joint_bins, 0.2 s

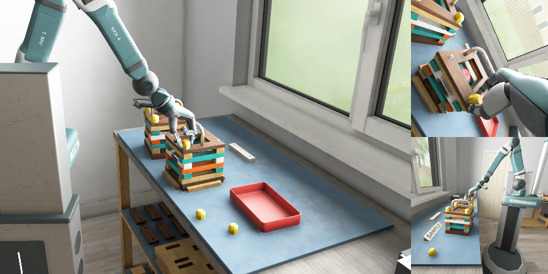R joints 75 13 138 -12 -26, 173 -425 174, -23 -18 -96, 58 -81 1, 14, tips 16 26 124, 16 65 124, 7 44 71. Torso joints 663. Base. Camera -1079 -396 714, 92 -7 -38, -6 -100 3

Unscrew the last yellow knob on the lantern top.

135 128 125 138 208 36 128 128 128 128 128 128 128 128 128 128 128 128 128
